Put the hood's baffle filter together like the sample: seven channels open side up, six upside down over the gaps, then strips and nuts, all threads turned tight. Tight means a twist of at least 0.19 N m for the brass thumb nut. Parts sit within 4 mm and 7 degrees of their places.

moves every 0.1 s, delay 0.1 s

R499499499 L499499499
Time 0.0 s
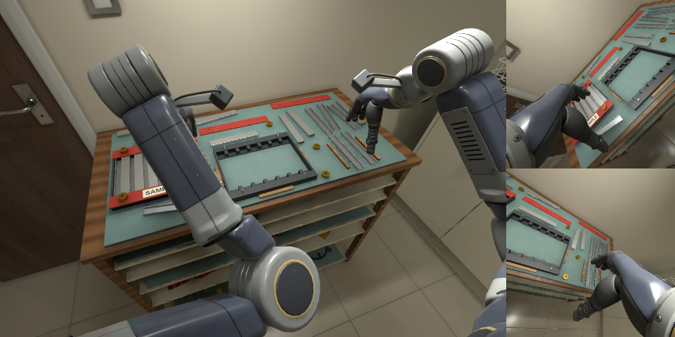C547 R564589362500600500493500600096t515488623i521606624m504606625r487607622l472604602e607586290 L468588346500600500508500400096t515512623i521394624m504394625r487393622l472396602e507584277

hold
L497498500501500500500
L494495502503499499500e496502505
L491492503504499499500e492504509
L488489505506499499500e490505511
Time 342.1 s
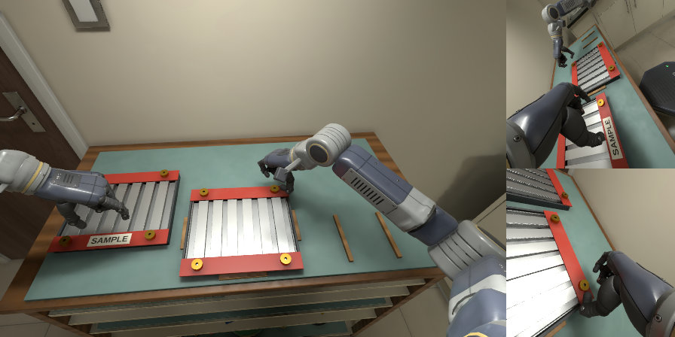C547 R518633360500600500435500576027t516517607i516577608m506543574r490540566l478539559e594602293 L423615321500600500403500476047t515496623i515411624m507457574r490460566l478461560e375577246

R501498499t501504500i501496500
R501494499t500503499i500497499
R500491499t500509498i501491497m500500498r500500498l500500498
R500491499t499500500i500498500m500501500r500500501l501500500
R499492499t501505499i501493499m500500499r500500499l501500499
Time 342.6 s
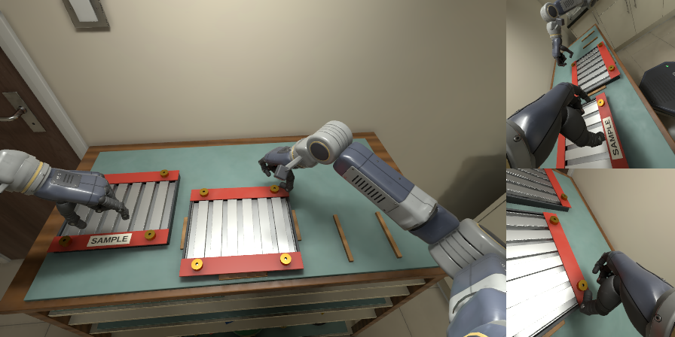C547 R518630360500600500435500576020t516522606i517572606m506543573r490540565l478539559e594601294 L423614321500600500403500476047t515496623i515411624m507457574r490460566l478461560e375577246

R493495499500498500500t501498501i500502502m500500501r500500501l500500501
R484498498500496500500m500500501e493494510
R472500498500494500500t500497501i499504501e486493515
R461500497500492500500e478494519
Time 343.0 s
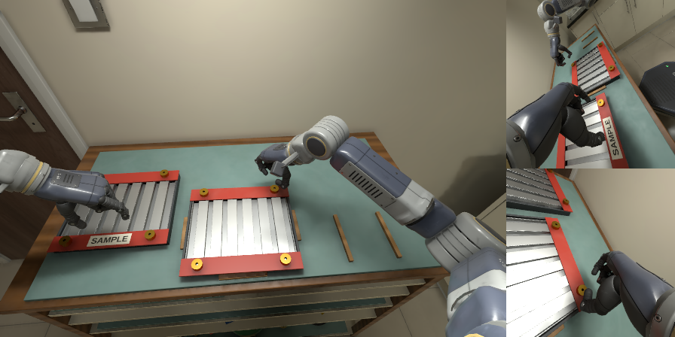C547 R514628360500600500432500574019t517523606i517571608m506543574r490540566l479539559e592599297 L423614321500600500403500476047t515496623i515411624m507457574r490460566l478461560e375577246

R452500496500490500500e471493522
R446499496500488500500e465492523
R444499496501488500500e461491521
R446499496501488501500e460491518
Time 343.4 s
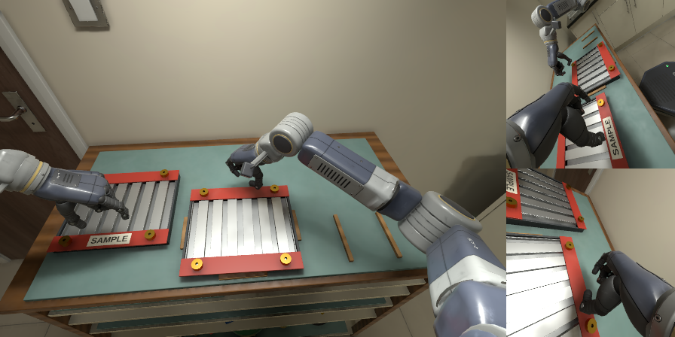C547 R494628359500600499422501563021t517522606i517572608m506544574r490540566l478539559e580596306 L423614321500600500403500476047t515496623i515411624m507457574r490460566l478461560e375577246

R453503496500490501500e464493513
R462507497500492501500
R475509497501494500500
R486510498501496500500
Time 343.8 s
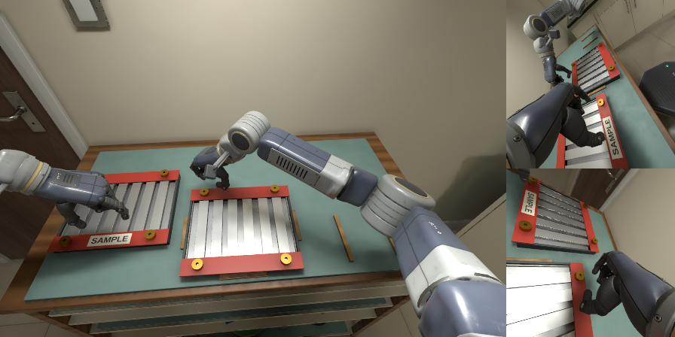C547 R472630358500600499413500550021t517522606i517572608m506544574r490540566l478539559e564593312 L423614321500600500403500476047t515496623i515411624m507457574r490460566l478461560e375577246

R494511499
R499511499
R502513499
R502514499
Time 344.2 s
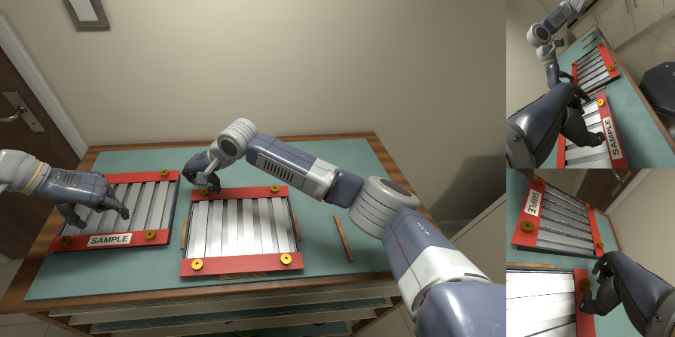C547 R468635358500600500411500547021t517522606i517572608m506544574r490540566l478539559e560594312 L423614321500600500403500476047t515496623i515411624m507457574r490460566l478461560e375577246

R501511499
R501508499
R501505499
R501504499
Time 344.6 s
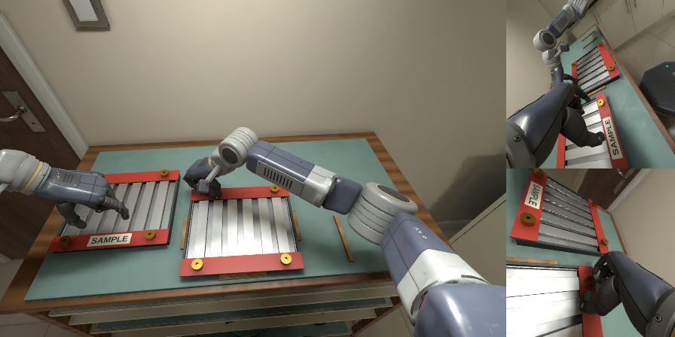C547 R468640358500600500412500547021t517522606i517572608m506544574r490540566l478539559e560597311 L423614321500600500403500476047t515496623i515411624m507457574r490460566l478461560e375577246

hold
hold
hold
Rt500505500i500495500
hold
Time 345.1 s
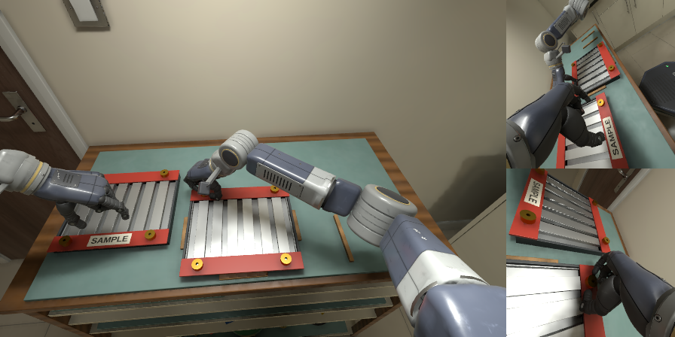C547 R468642358500600500412500547021t517522606i517572608m506544574r490540566l478539559e560597311 L423614321500600500403500476047t515496623i515411624m507457574r490460566l478461560e375577246

Ri501495500
Ri501495500
Ri501495500
Rt500502500i500495500
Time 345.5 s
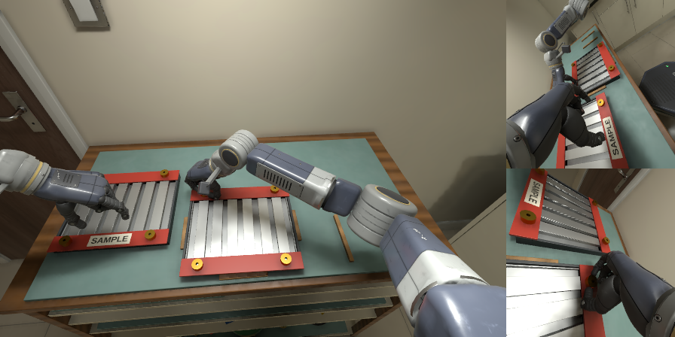C547 R468642358500600500412500547013t517527606i518566608m506544574r490540566l478539559e560597311 L423614321500600500403500476047t515496623i515411624m507457574r490460566l478461560e375577246

Rt501503500i499500500
Rt501501500i500499499
Rt501506497i502492496m500500499r500500499l501500499
Rt501513494i503485492m500500497r500500497l501500497
Rt502518491i504481489
Rt501516493i503483491m500500497r500500497l501500497
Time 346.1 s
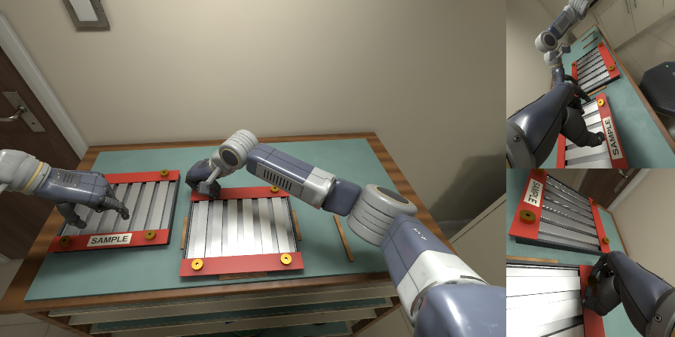C547 R468642358500600500412500547010t517529606i518564608m506544572r490540564l479539557e560597310 L423614321500600500403500476047t515496623i515411624m507457574r490460566l478461560e375577246

R502499499t501513495i503485493m500500497r500500497
Rt501514493i503483491m500500497r500500497l500500498
Rt501512494i502485492m500500497r500500497l500500498
Rt502514493i504483491m500500497r500500497l500500498
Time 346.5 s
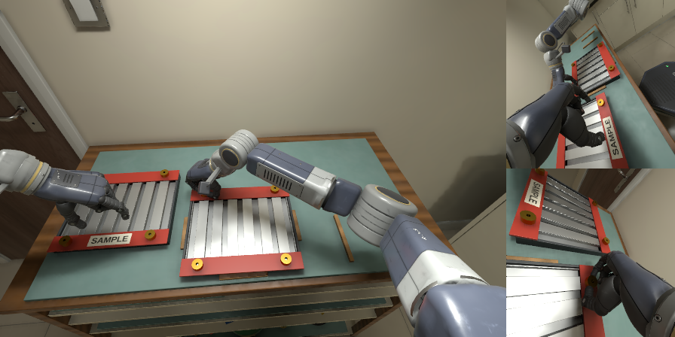C547 R468641358500600500412500547009t517529606i517564608m506544568r491540560l479539554e560597310 L423614321500600500403500476047t515496623i515411624m507457574r490460566l478461560e375577246

Rt502516492i504482489m500500497l500501498
Rt501517491i501481488m500500497r499501498
R500499498500507500500t501519491i498481489l500501499
R501499500500520500500t504517493i502482490m500501498r500501499l500501499
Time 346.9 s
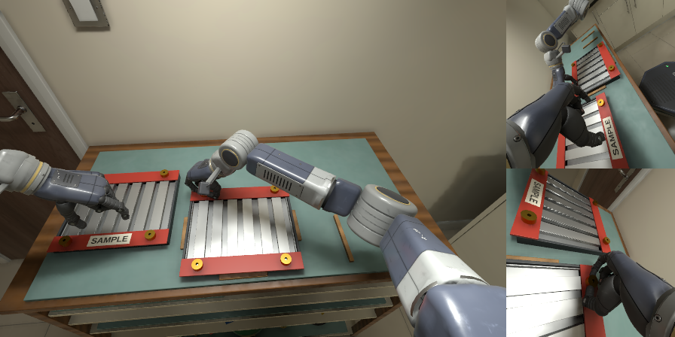C547 R468642358500600500412501548008t515530606i519563608m506544564r490540557l479540552e560597311 L423614321500600500403500476047t515496623i515411624m507457574r490460566l478461560e375577246

R502499500501529501500t505518491i503480488r500501499e498501500
R502499501501532501500t507518490l500501499
R503499501501526501500r500502499
R503499501501513500500t509519490
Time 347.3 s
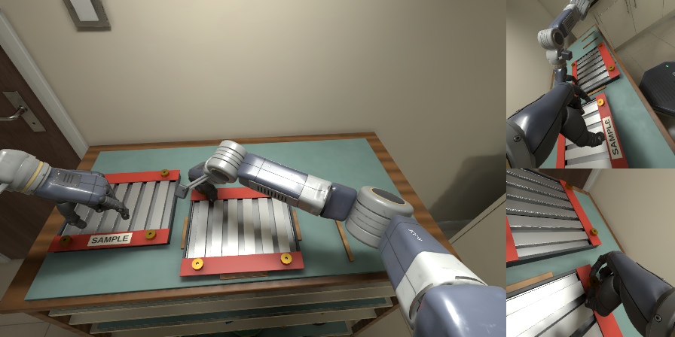C547 R468642357500600500437500578008t512530606i520562608m506545563r490541556l478541551e559598310 L423614321500600500403500476047t515496623i515411624m507457574r490460566l478461560e375577246

R504499502500504500500
R505498502
hold
R506498503500504500500
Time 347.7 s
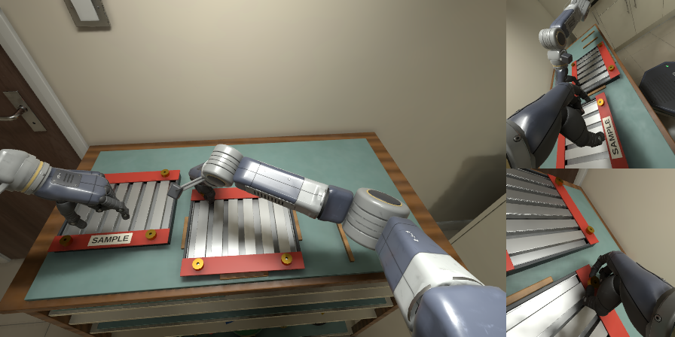C547 R468642357500600500442500582006t516532606i520561608m506545563r490543556l478542551e558599310 L423614321500600500403500476047t515496623i515411624m507457574r490460566l478461560e375577246

R509498504500510500500
R511498505501510500500
R511498506501506499500
R511498506500504499500
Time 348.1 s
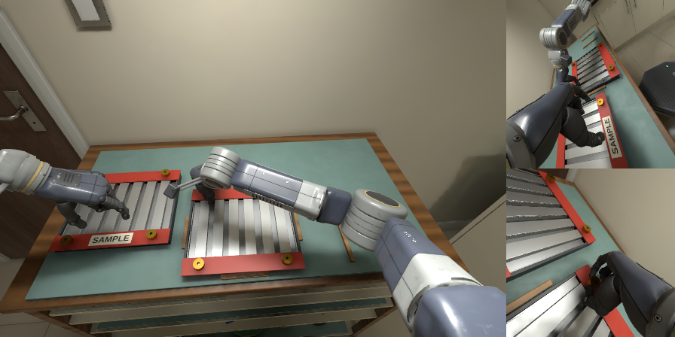C547 R469642357499600500449499586006t515532606i520561608m506545563r490543556l478542551e558600310 L423614321500600500403500476047t515496623i515411624m507457574r490460566l478461560e376577246

hold
Rt504517490i502482489
R508498504500502500500
R505498503
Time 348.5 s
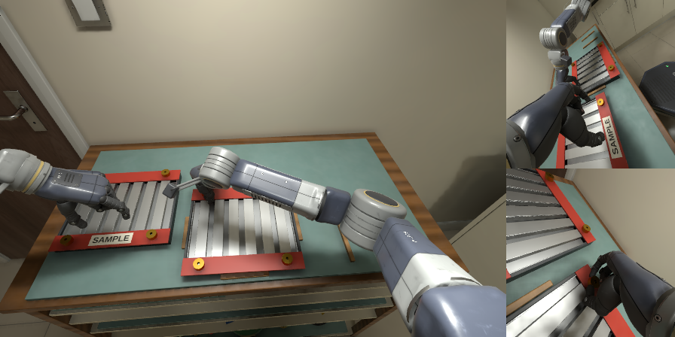C547 R468642357500600500450500587006t514532606i519561608m506545563r490543556l478542551e558599310 L424614321500600500403500476047t515496623i515411624m507457574r490460566l478461560e376577246

R504498502
hold
hold
hold
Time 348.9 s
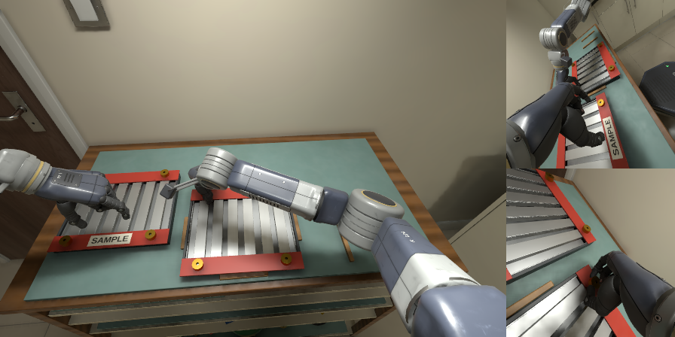C547 R467642357500600500450500587005t514532606i518561608m506545563r490543556l478542551e556599310 L423614321500600500403500476047t515496623i515411624m507457574r490460566l478461560e376577246

Rt503509496i502490495
Rt499500500i500499500
Rt500498500i500501500
Rt500497501i499502500
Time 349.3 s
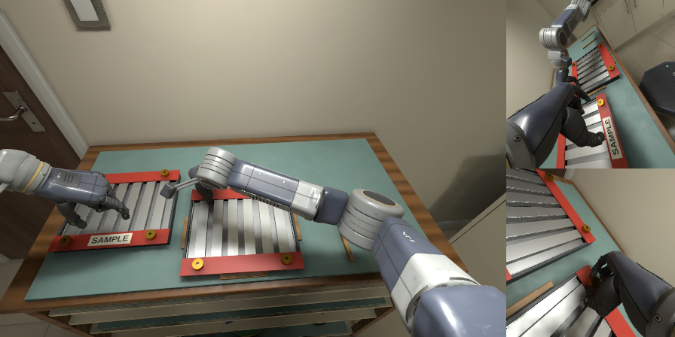C547 R467642357500600500451500587007t513531607i518562609m506545563r490543556l478542551e556599310 L423614321500600500403500476047t515496623i515411624m507457574r490460566l478461560e375577246

Rt500496500i499503499
Rt500493500i498508499m500499503r500499502l500499501
Rt500487500i498514499m500500506r500497503l501497503
Rt502490501i499511500m500500506r500498506l501498505
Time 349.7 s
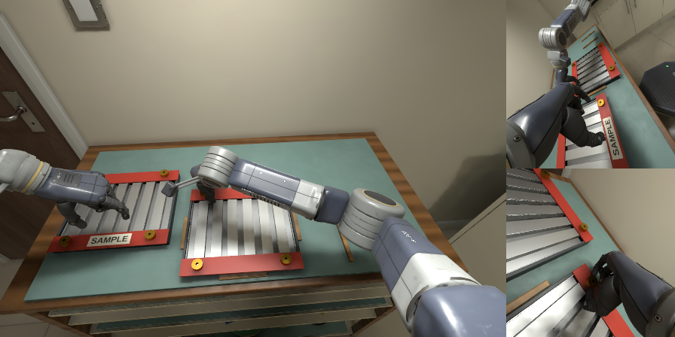C547 R468641358500600500452500588017t513524607i517569608m506544565r490542557l478541551e556599310 L423614321500600500403500476047t515496623i515411624m507457574r490460566l478461560e375577246

Rt502495499i499505500m500500506r500499504
Rt502500499m500499505r500500503l500500502
Rm500499504r500500502l500500503
R501498499r500500502
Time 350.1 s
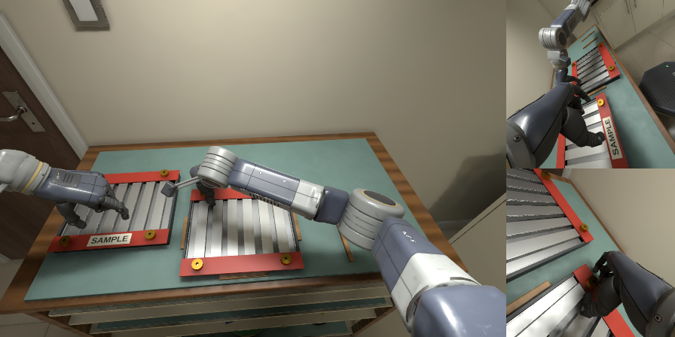C547 R468641358500600500452500588028t515517607i516577608m506543573r491540562l479539556e556599310 L423614321500600500403500476047t515496623i515411624m507457574r490460566l478461560e375577246

R501495499m500500501r500500502
R501492499r500500502l500500502
R501488499r500500502
R501484499
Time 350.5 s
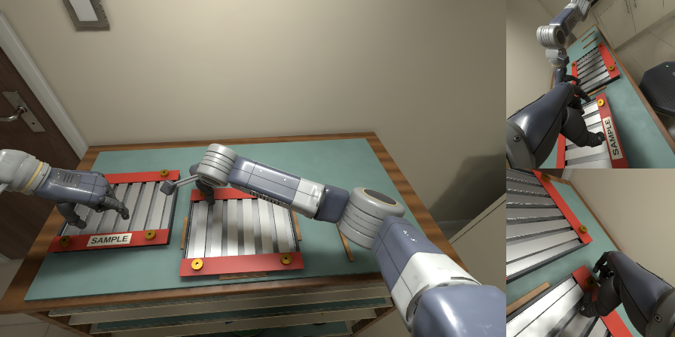C547 R468639357500600500452500588027t516517607i516577608m506543574r491540565l478539559e556599310 L423614321500600500403500476047t515496623i515411624m507457574r490460566l478461560e375577246

R501484499e500490505
R501486499
R501490499
R501495498
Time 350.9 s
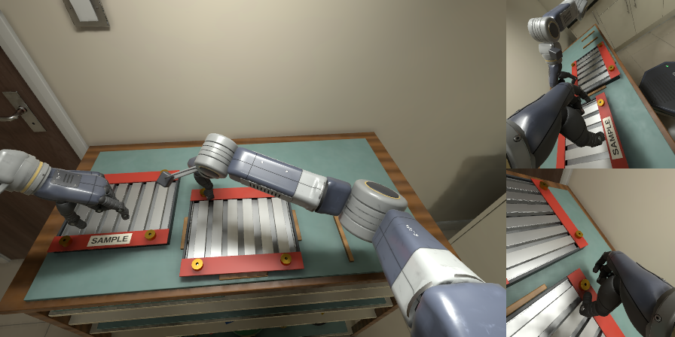C547 R468633358500600500452500588027t516517607i516577608m506543574r491540566l478539560e556595312 L423614321500600500403500476047t515496623i515411624m507457574r490460566l478461560e375577246

hold
hold
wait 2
R507495498500499500500t499496503i499504503
R514488496t500492511i499511515
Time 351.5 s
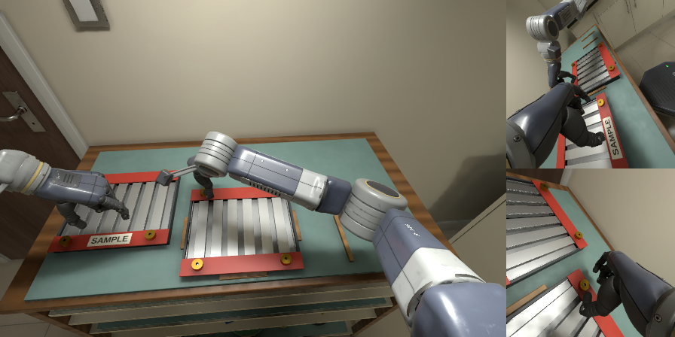C547 R468632357500600500452500587027t516517607i516577608m506543574r491540566l478539560e556595312 L423614321500600500403500476047t515496623i515411624m507457574r490460566l478461560e375577246

R526478493500497500500t500488516i499511516
R536470490500495500500t501492511
R548468488500494500500t500496505e542495494
R556470486500492500500e549496489
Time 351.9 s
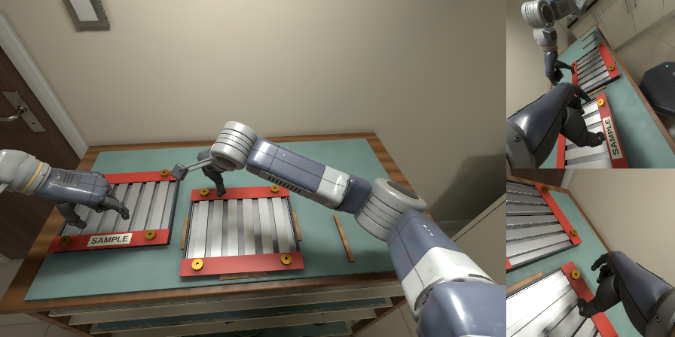C547 R478624355500600500448500585045t516506622i515589624m506543574r491540566l478539560e565595311 L423614321500600500403500476047t515496623i515411624m507457574r490460566l478461560e375577246

R559479484500492500500t499499501e550502481
R559489483499492500500e548507474
R559496484499492500500e546511467
R560499484499492499500t500499500e542511463
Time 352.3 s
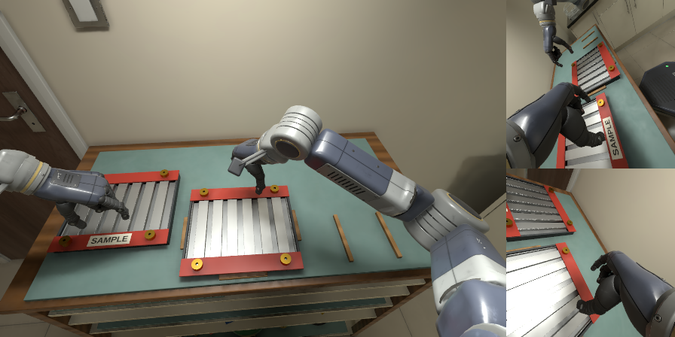C547 R502615348500600501438499579046t515505624i515589625m506543574r491540566l478539560e587595303 L423614321500600500403500476047t515496623i515411624m507457574r490460566l478461560e375577246

R560499484500492499500e538511459
R560500484500491500500e534510456
R560500484499491500500
R559500484499492500500
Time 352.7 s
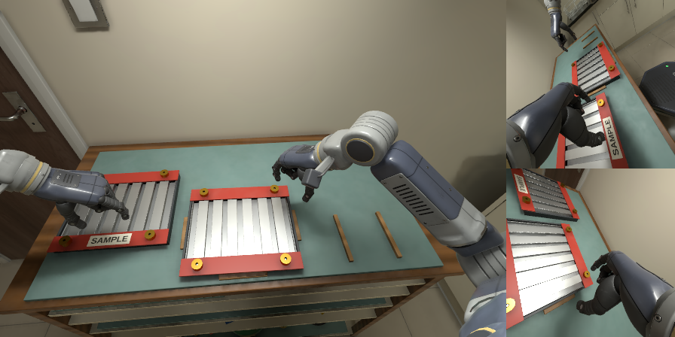C547 R528614342500600501429499571047t515504624i515589625m506543574r491540566l478539560e604600285 L423614321500600500403500476047t515496623i515411624m507457574r490460566l478461560e375577246

R558500484499492500500
R557500485499492500500e515502463
R550500487500493499500
R541499489500495499500
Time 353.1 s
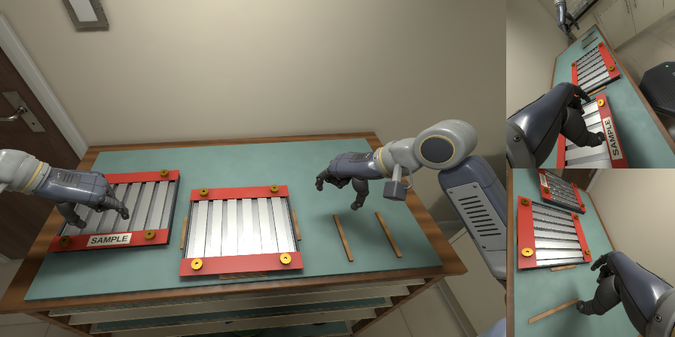C547 R553614335499600500421499561047t515504624i515589625m506543574r491540566l478539560e611604266 L423614321500600500403500476047t515496623i515411624m507457574r490460566l478461560e375577246

R528499492499496500500
R517500495
R508500498
hold
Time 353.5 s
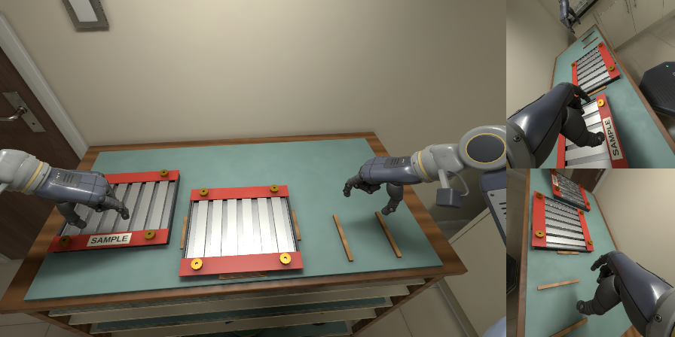C547 R566614331499600500418499557047t515504624i515589625m506543574r491540566l478539560e613604259 L423614321500600500403500476047t515496623i515411624m507457574r490460566l478461560e374577246

hold
hold
hold
hold
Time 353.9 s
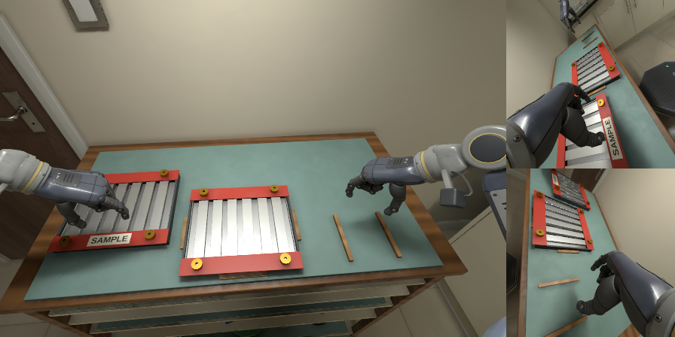C547 R567614331500600500418500557047t515504624i515589625m506543574r491540566l478539560e613604258 L423614321500600500403500476047t515496623i515411624m507457574r490460566l478461560e375577246

hold
R500500499
hold
hold
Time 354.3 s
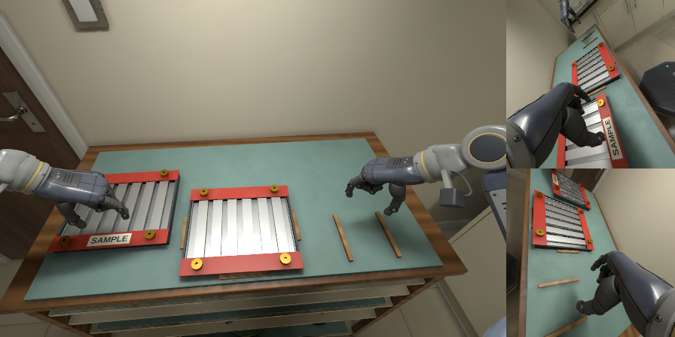C547 R567615331500600500418500557047t515504624i515589625m506543574r491540566l478539560e613604259 L423614321500600500403500476047t515496623i515411624m507457574r490460566l478461560e375577246

hold
hold
hold
hold
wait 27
done
